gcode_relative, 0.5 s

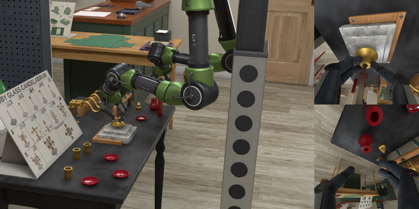R 320 -373 861, 38 -37 -85, 71 71 1, 54, tips 0 -36 145, 12 34 146, -12 34 146. L 391 10 829, -14 -40 -91, 98 -17 -7, 17, tips 0 16 144, 12 -17 146, -12 -18 146. Base. Camera -137 1735 1491, 19 -93 -32, -98 -22 3

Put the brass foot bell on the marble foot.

T1 G91 G1 X-0.3 Y0.4 Z-4.7 A0.0 B0.0 C0.0 S53.5
T2 G91 G1 X0.0 Y0.1 Z-6.5 A0.0 B0.0 C0.0 S1.8
